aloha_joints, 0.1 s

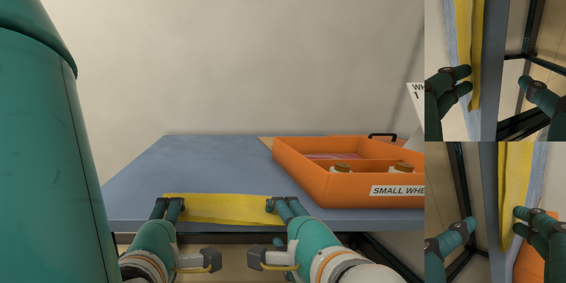R joints 75 43 -108 126 -7 -95 121, 444 -124 -13, 89 0 -45, 45 1 89, 43, tips 0 -31 146, 12 30 147, -12 30 147. L joints 102 17 -133 120 -162 94 -23, 444 73 -18, 89 1 -45, -45 -2 -89, 57, tips 0 38 146, 12 -36 146, -12 -36 146. Torso joints 482. Base. Head 0 16. Camera 202 0 225, 96 0 -28, 0 -100 0
[1.785, 0.295, -2.327, 2.088, -2.829, 1.643, -0.394, 0.45, 0.000, 0.038, 0.146, 0.012, -0.036, 0.146, -0.012, -0.036, 0.146, 1.301, 0.754, -1.893, 2.199, -0.121, -1.663, 2.117, 0.34, 0.000, -0.031, 0.146, 0.012, 0.030, 0.147, -0.012, 0.030, 0.147, 0.482, 0.000, 0.000, 0.000, 0.001, 0.281]

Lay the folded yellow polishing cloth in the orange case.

[1.782, 0.293, -2.328, 2.084, -2.830, 1.642, -0.394, 0.45, 0.000, 0.038, 0.146, 0.012, -0.037, 0.146, -0.012, -0.037, 0.146, 1.297, 0.752, -1.894, 2.194, -0.124, -1.660, 2.118, 0.35, 0.000, -0.031, 0.146, 0.012, 0.030, 0.147, -0.012, 0.030, 0.147, 0.482, 0.000, 0.000, 0.000, 0.001, 0.280]
